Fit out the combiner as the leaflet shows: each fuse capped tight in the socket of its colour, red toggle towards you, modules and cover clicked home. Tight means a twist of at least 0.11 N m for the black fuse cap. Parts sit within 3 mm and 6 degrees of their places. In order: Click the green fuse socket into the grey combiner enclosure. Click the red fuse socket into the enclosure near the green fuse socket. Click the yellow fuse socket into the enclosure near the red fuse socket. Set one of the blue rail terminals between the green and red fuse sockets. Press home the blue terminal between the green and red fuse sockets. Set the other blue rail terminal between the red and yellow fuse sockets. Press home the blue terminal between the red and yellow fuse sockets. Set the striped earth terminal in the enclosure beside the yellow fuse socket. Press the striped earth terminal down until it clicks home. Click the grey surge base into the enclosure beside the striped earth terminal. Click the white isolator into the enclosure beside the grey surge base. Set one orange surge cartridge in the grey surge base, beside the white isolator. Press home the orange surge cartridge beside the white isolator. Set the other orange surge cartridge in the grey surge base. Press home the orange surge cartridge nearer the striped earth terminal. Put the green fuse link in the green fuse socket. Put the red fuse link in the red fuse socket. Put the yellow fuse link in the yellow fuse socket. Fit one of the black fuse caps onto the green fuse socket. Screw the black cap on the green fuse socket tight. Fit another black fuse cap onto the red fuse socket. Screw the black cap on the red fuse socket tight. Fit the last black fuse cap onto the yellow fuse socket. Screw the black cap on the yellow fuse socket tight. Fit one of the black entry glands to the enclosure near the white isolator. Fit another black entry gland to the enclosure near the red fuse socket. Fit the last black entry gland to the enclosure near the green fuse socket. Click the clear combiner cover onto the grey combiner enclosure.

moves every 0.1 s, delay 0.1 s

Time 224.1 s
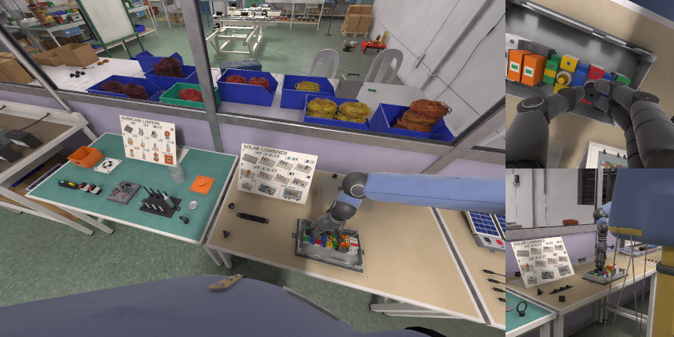C550 R582706317500600500401500513014t500481676i515516677m485519678e677578288

R498499499500546500500e502503495
R498499499500546500500
R498499499500547499500
R498499499500547499500e501505496
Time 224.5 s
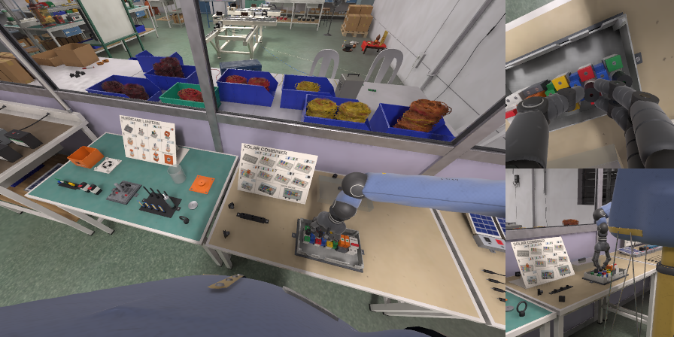C550 R582706317500600499433501574014t500481676i515516677m485519678e677581287

R497500499500546500500
R497499499500541500500
R498499499500533499500e501502498
R498499499500521499500t500504499i500498499m500496499
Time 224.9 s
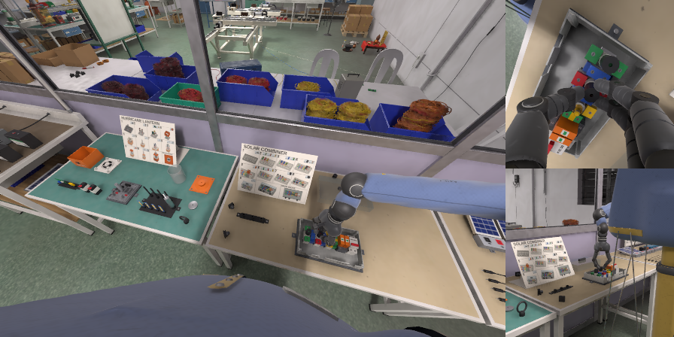C550 R581706317500600499489501599014t500481676i515516677m485519678e677582286

Rt500499500i500501500m500501500
R499498499500502500500t500498500i500502500m500502500
Rt500497500i500503500m500503500
Rt500497500
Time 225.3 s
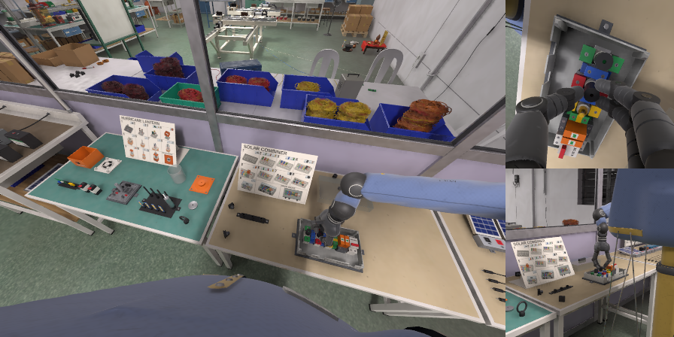C550 R581706317500600499497501600018t500479676i515518677m485521678e677582286

Rt500498500i500502500
R499499500
Ri500501500
hold
Ri500502500
Rt500499500i500502500
Ri500502500
Ri500502500
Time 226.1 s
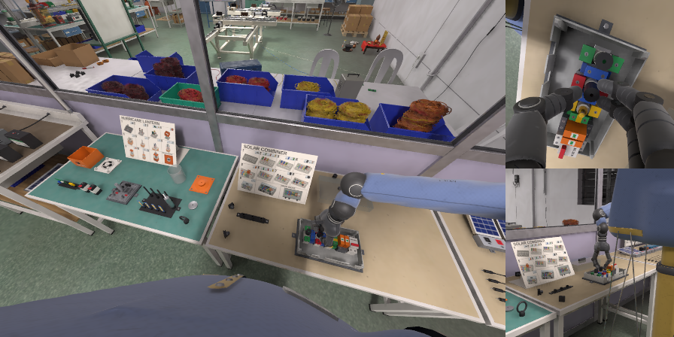C550 R581706317500600499496501600023t500476676i515521678m485522678e677582286

R499498500500493500500
R500496501500481500500
R500495501500470500500e503495498
R500495500500460500500e502492500
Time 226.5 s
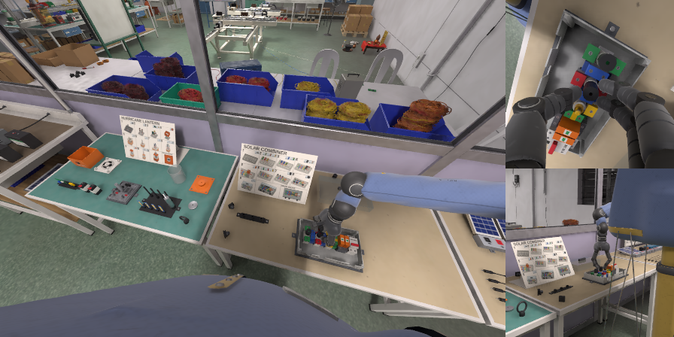C550 R582705318500600499470501595024t500476676i515523678m485522678e677581286

R499496499500455500500e503493499
R499497499500454500500e502494499
R499497500500454500500
R499497500500454500500
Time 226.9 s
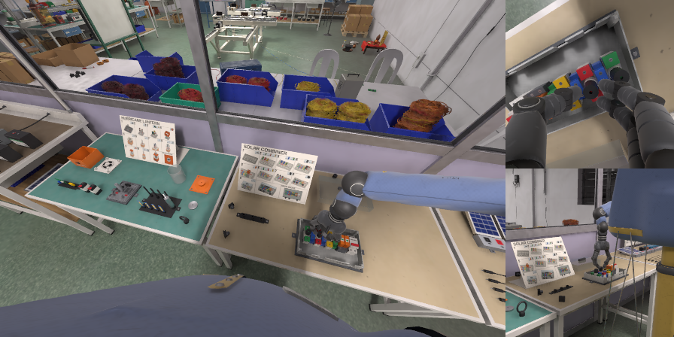C550 R582704318501600500416501554024t500476676i515523678m485523678e677579288

R499499499500454500500e502495499
R499499500500454500500
R498499500499454500500
R499499500499454500500e502495500
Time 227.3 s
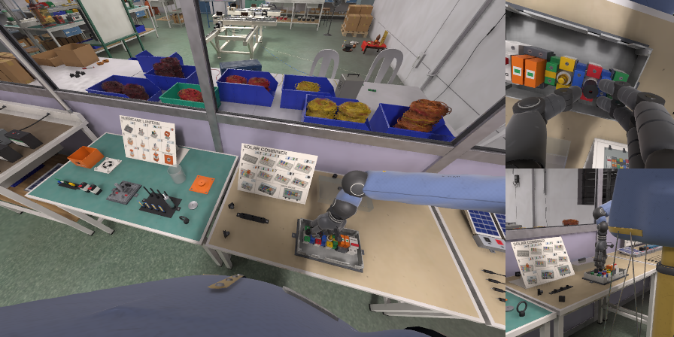C550 R582704318501600499401500486024t500476676i515523678m485523678e676577289

R499498500500454500500
R499498500500454500500e502494500
R498499499500454501500
R498499500500454501500e501495499
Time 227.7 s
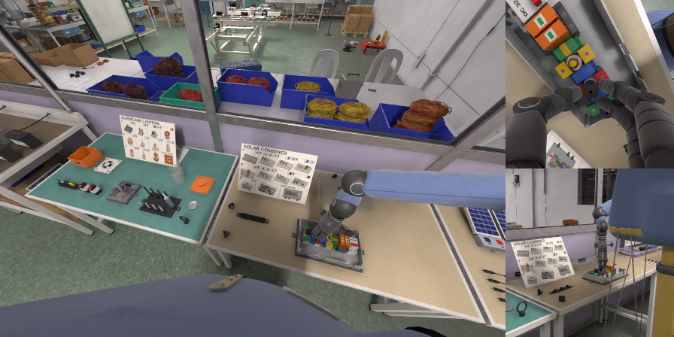C550 R582704318500600500434500425024t500476676i515523678m485523678e676575290

R499499500500454500500
R499498500500453500500
R498498499500454500500e500495501
R498499499500454500500
